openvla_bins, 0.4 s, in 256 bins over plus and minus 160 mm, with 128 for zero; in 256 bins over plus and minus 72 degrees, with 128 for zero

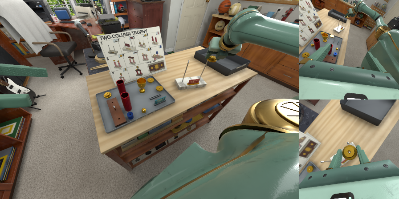R 328 -221 517, 16 2 99, 97 20 -16, 44. L -233 -31 197, 84 -6 53, 47 56 -69, 110. Camera 456, 0 -65 -76

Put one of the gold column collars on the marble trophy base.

130 121 135 128 128 128 80 128 128 128 128 128 128 255
